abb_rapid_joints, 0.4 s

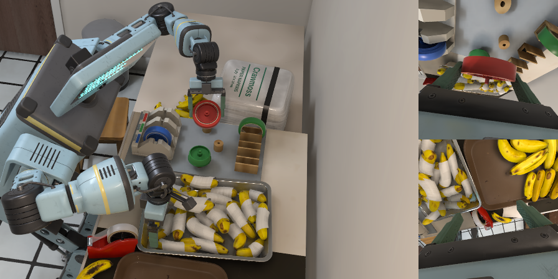R joints 14 129 38 99 127 -94 30, 466 -367 1030, 0 0 -100, 0 -100 0, 110. L joints 141 57 -90 112 -69 73 -25, 508 187 925, 13 -44 -89, 98 17 6, 96. Torso joints 265. Base. Camera 670 -1220 2263, -7 69 -72, 99 16 5
T_ROB_R: MoveAbsJ [14.2,128.5,38.2,99.2,126.8,-93.9,30.5], vmax, fine, tool0;
T_ROB_R: g_MoveTo 110.0;
T_ROB_L: MoveAbsJ [140.8,56.8,-89.7,111.9,-69.0,72.6,-25.3], vmax, fine, tool0;
T_ROB_L: g_MoveTo 96.1;
Set_torso [265.4];
Set_base [0.0,0.0,0.0];

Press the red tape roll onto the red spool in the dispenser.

T_ROB_R: MoveAbsJ [14.1,128.5,38.2,99.3,126.8,-93.8,30.5], vmax, fine, tool0;
T_ROB_L: MoveAbsJ [151.9,50.4,-93.3,120.4,-69.2,92.4,-14.2], vmax, fine, tool0;
T_ROB_L: g_MoveTo 86.7;
Set_torso [266.3];
